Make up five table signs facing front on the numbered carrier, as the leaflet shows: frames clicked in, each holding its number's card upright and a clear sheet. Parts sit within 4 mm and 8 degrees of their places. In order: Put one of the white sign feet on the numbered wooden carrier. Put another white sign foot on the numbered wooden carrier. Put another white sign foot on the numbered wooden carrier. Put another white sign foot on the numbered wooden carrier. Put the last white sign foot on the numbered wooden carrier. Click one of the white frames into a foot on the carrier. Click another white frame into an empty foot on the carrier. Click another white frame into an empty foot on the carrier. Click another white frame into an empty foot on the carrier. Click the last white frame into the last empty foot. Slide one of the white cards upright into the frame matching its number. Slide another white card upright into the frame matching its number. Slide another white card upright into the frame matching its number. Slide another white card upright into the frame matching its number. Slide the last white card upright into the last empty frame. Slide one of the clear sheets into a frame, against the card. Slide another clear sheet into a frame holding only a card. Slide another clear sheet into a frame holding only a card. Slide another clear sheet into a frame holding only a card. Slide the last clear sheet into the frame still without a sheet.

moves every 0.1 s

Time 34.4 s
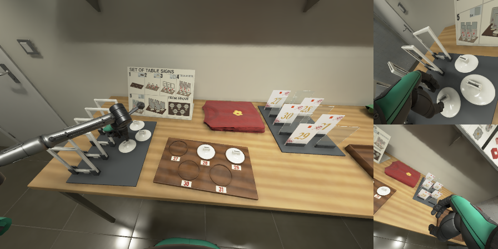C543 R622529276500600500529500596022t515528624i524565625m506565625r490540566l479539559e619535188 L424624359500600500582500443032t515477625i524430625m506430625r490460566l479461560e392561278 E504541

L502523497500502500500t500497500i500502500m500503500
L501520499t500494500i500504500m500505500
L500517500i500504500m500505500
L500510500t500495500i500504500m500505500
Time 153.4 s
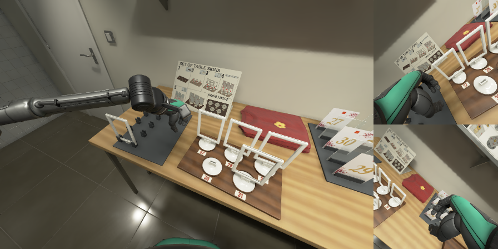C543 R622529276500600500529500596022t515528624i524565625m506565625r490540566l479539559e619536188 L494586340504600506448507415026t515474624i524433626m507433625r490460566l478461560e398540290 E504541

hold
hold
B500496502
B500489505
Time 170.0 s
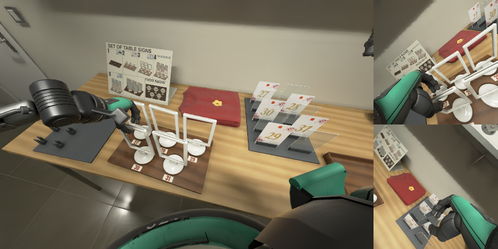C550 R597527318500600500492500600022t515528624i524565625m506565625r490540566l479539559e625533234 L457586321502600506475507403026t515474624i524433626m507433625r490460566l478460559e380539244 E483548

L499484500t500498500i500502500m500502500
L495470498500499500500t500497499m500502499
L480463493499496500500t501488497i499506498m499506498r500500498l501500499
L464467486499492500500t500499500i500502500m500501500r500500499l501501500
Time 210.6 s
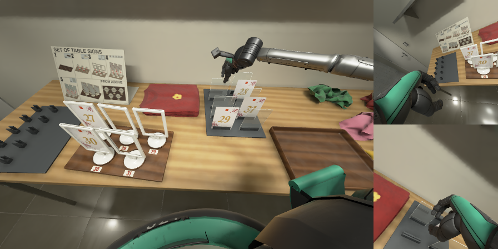C550 R550587396496598519510481598022t515528624i524565625m506565625r490540566l479539559e605532298 L371527252501600499547499412022t515472624i524435625m506435625r490460566l479461560e389537171 E483548

R552509526501498497500
R552508526
R551508526500499498500
R549508525500499498500
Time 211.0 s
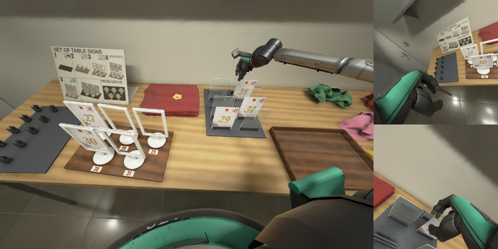C550 R571591407499598519507481598022t515528624i524565625m506565625r490540566l479539559e607533297 L371527252500600499547499412022t515472624i524435625m506435625r490460566l479461560e389537171 E483548

R544507522501499497500
R533505516501499498500
R521503511
R510500506
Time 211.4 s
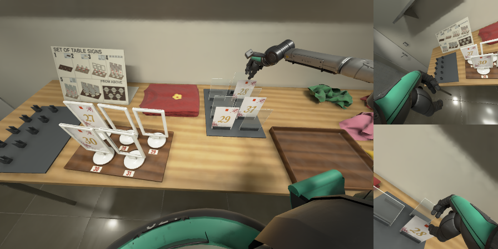C550 R585593414501598520505480598022t515528624i524565625m506565625r490540566l479539559e605535299 L371527252500600499547499412022t515472624i524435625m506435625r490460566l479461560e389537171 E483548

R503500502
hold
hold
hold
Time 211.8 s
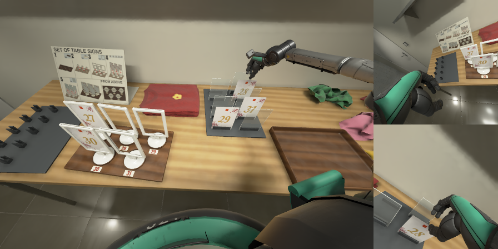C550 R586593414501598520505480598022t515528624i524565625m506565625r490540566l479539559e604535299 L371527252501600499547499412022t515472624i524435625m506435625r490460566l479461560e389537171 E483548

R499510499
R498520498t500501500i500497500m500498500
R498525498t500504500i500495500m500496500
R499521499i500495500m500496500e496502505
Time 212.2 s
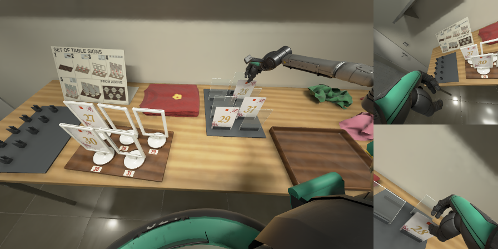C550 R585599414501598520505480598018t515529624i524563625m506563625r490540566l479539559e604537300 L371527252500600499547499412022t515472624i524435625m506435625r490460566l479461560e389537171 E483548

R500513500i500495500m500495500e497501503
R500503500500500500500t500503500i500495500m500495500
Ri500495500m500495500
Rt500503500i500494500m500495500
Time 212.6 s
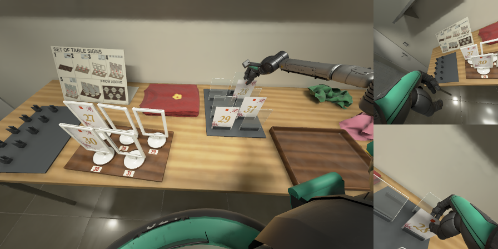C550 R585602414501598520505480598008t515533624i524556626m506557625r490540566l479539559e603537301 L371527252500600499547499412022t515472624i524435625m506435625r490460566l479461560e389537171 E483548

Rt500503500i500494500m500495500
Rt500503500m500495500
Rt500503500
Rt500504500
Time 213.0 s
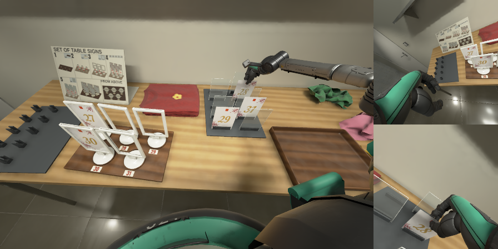C550 R585602414501598520505480598000t516537624i524551626m507552626r490540566l479539559e603537300 L371527252500600499547499412022t515472624i524435625m506435625r490460566l479461560e389537171 E483548

R500500500m500499500
Rt499500500i499498499
Rt501516494i497489496m499490495r500500498l500500499
Rt504533483i494482491m498483489r500500497l501500497
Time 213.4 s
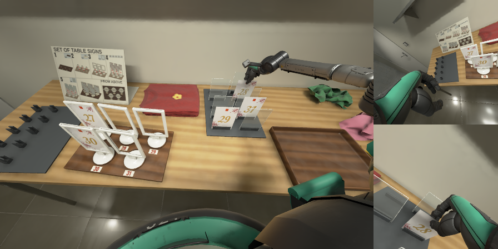C550 R585602414501598520505480598000t515539624i524550625m507550625r490540565l479539559e603537301 L371527252500600499547499412022t515472624i524435625m506435625r490460566l479461560e389537171 E483548

Rt507542473i493477487m497478485r500500497
Rr500500497l501501497
Rt507541474i492477488r500500497
Ri492477487r500500497l500500498
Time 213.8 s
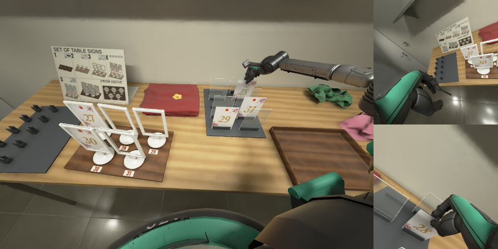C550 R585602414501598520505480598000t515541623i523549625m506550625r490540561l479540555e603537301 L371527252500600499547499412022t515472624i524435625m506435625r490460566l479461560e389537171 E483548

R500498500r500500497l500500498
R500489500
R500478500r500501497l500501498
R500467498
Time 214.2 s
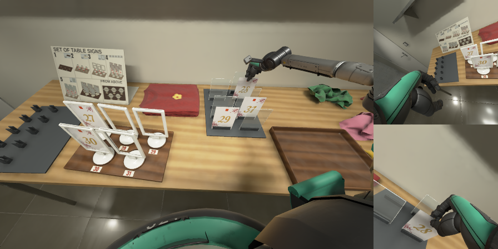C550 R585597414501598520505480598000t515540623i524549625m506549625r490541558l479540553e604536300 L371527252500600499547499412022t515472624i524435625m506435625r490460566l479461560e389537171 E483548

R497461496
R492456491r500501499l500501499
R487454485
R483454481499500499500
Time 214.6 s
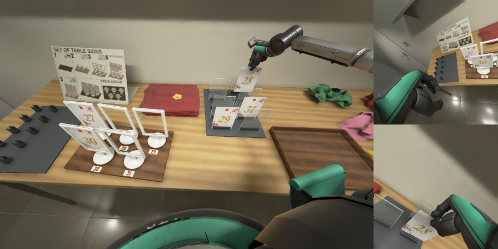C550 R582580409501598520505480598000t515540623i524549625m506550625r490542557l478541551e608531296 L371527252500600499547499412022t515472624i524435625m506435625r490460566l479461560e389537171 E483548

R480456478499500498500r499501499
R477459475
R474463472
R471472468499500498500
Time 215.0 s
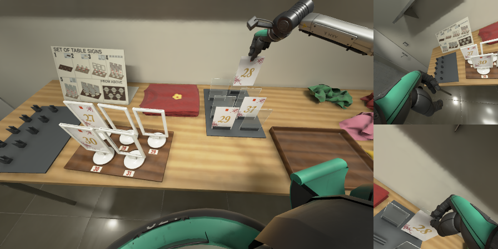C550 R572563399503598520505480598000t515540623i524549625m506550625r490543556l478541551e611528291 L371527252501600499547499412022t515472624i524435625m506435625r490460566l479461560e389537171 E483548

R468480466499500497500
R470488467
R474493472e503496494
R485497483
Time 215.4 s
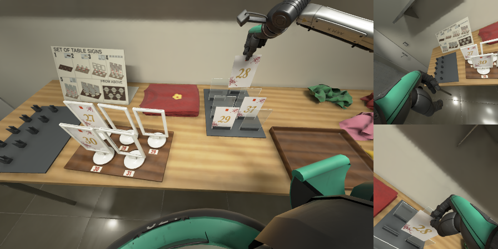C550 R561559387506598520504480598000t515540623i524549625m506550625r490543556l478541551e613528289 L371527252501600499547499412022t515472624i524435625m506435625r490460566l479461560e389537171 E483548

hold
R499501499
hold
hold
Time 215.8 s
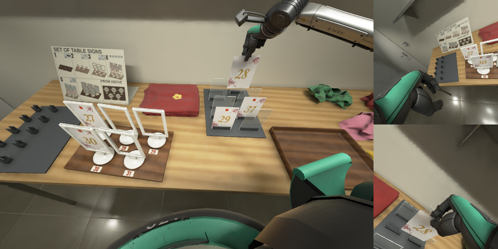C550 R561559386505598519504481598000t515540623i524549625m506550625r490543556l478541551e613527288 L371527252500600499547499412022t515472624i524435625m506435625r490460566l479461560e389537171 E483548

B500501500
B501506499
B502513497
B504520495
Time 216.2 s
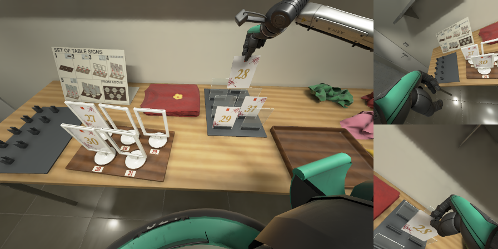C550 R561559386505598519504481598000t515540623i524549625m506550625r490543556l478541551e613527289 L371526252500600499547499412022t515472624i524435625m506435625r490460566l479461560e389537171 E483548

B505527494
B506534493
B507540492
B508545490
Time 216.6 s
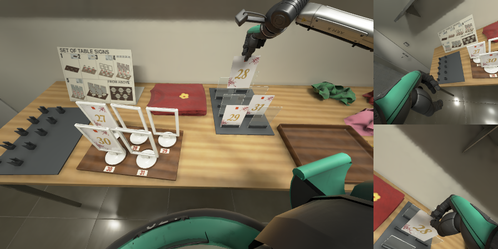C550 R561559386505598519504481598000t515540623i524549625m506550625r490543556l478541551e615527289 L371527252500600499547499412022t515472624i524435625m506435625r490460566l479461560e391537171 E483548

B509551489
B509556488
R498499500 B510560487
B511562486
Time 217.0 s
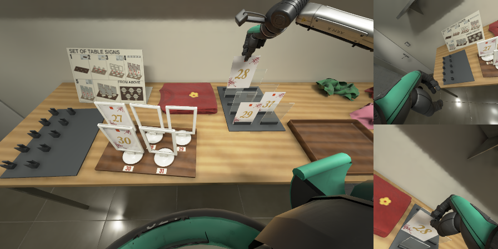C550 R561559386505598519504481598000t515540623i524549625m506550625r490543556l478541551e616527290 L371527252500600499547499412022t515472624i524435625m506435625r490460566l479461560e392537171 E483548

B512565486
B512566486
B512567485
B512567485
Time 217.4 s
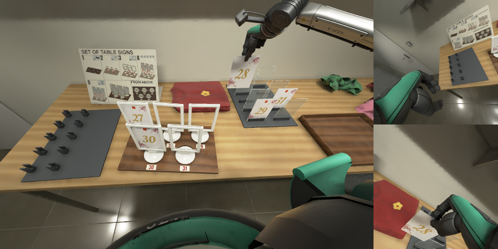C550 R561559386505598519504481598000t515540623i524549625m506550625r490543556l478541551e616527290 L371527252500600499547499412022t515472624i524435625m506435625r490460566l479461560e393537171 E483548

B512567486
B511565486
B511562487
B510559487
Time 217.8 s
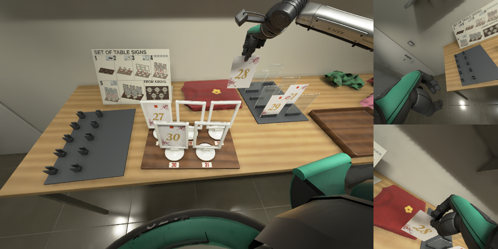C550 R561559386506598519504481598000t515540623i524549625m506550625r490543556l478541551e617527289 L371527252501600499547499412022t515472624i524435625m506435625r490460566l479461560e393537171 E483548

B510555488
B509551489
B508546490
B507540491
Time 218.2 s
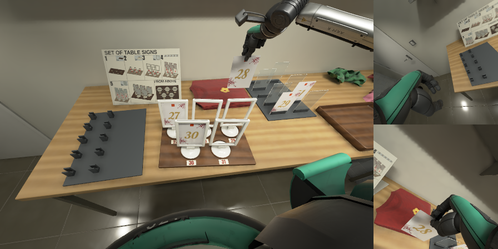C550 R561559386506598519504481598000t515540623i524549625m506550625r490543556l478541551e616527289 L371527252501600499547498412022t515472624i524435625m506435625r490460566l479461560e392537171 E483548

B506533493
B504527495
B503520496
B502513497
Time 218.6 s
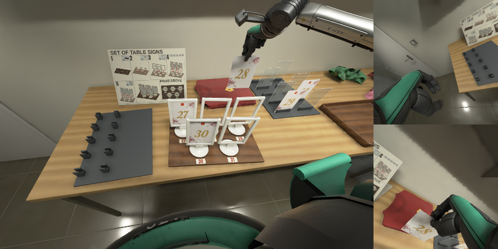C550 R561559386506598519504481598000t515540623i524549625m506550625r490543556l478541551e615527289 L371527252501600499547499412022t515472624i524435625m506435625r490460566l479461560e390537171 E483548

hold
hold
hold
hold
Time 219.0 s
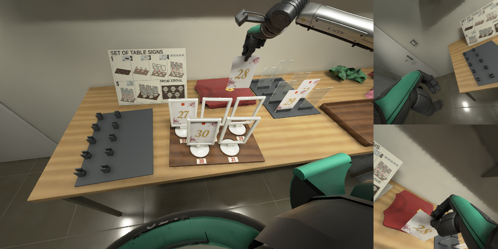C550 R561559386505598519504481598000t515540623i524549625m506550625r490543556l478541551e613527288 L371527252500600499547499412022t515472624i524435625m506435625r490460566l479461560e389537171 E483548

hold
hold
hold
hold
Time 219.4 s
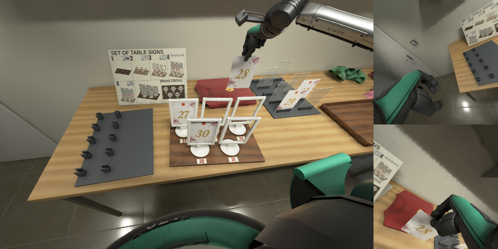C550 R561559386505598519504481598000t515540623i524549625m506550625r490543556l478541551e614527289 L371527252501600499547499412022t515472624i524435625m506435625r490460566l479461560e389537171 E483548

hold
R493495492
R484489484500500499500
R475483476500499498500
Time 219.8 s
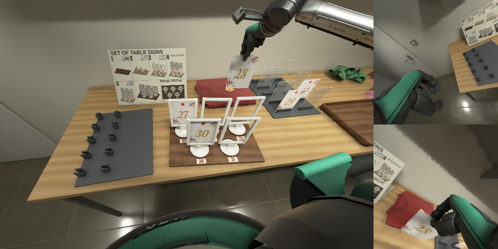C550 R557556382506598519504480598000t515540623i524549625m506550625r490543556l478541551e613527288 L371527252500600499547499412022t515472624i524435625m506435625r490460566l479461560e389537171 E483548

R471480471500499498500t508541474i492476487
R469479468500499498500
R469478468499499497500
R468478468499499496500
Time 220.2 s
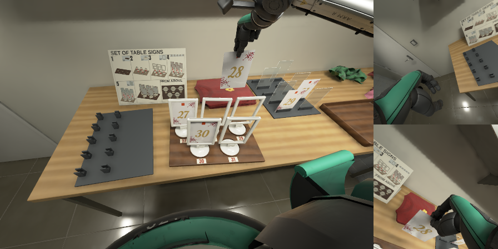C550 R545548370509598520502480598000t515540623i523549625m506549625r490543556l478541551e612524290 L371527252500600499547499412022t515472624i524435625m506435625r490460566l479461560e389537171 E483548

R468479468499499496500
R468480469
R471482471499499499500e486482510
R478489478e490486507
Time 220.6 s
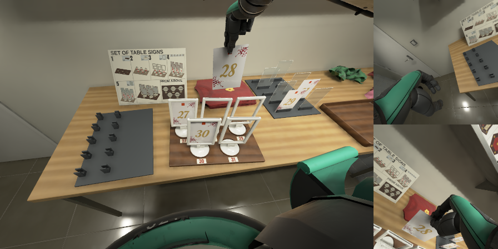C550 R533540358512597520500480598000t515540623i523549625m506549625r490543556l478541551e607518295 L371527252500600499547499412022t515472624i524435625m506435625r490460566l479461560e389537171 E483548

R486496485
R494500493
hold
R500500500
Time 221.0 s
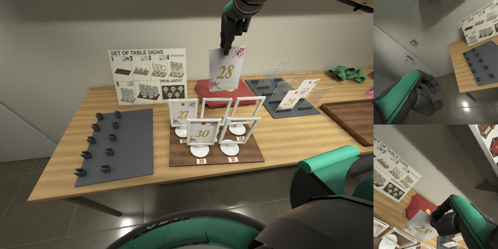C550 R530540355512597519500481598000t515540623i523549625m506549625r490543556l478541551e605516296 L371527252500600499547499412022t515472624i524435625m506435625r490460566l479461560e389537171 E483548

hold
hold
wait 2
R498507500500500501500
R496514500500500503500
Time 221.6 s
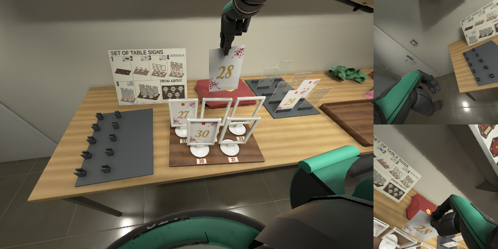C550 R530541355512597519500481598000t515540623i523549625m506549625r490543556l478541551e605517296 L371527252500600499547499412022t515472624i524435625m506435625r490460566l479461560e389537171 E483548

R496517500
R498513501
R499507501
R500503501
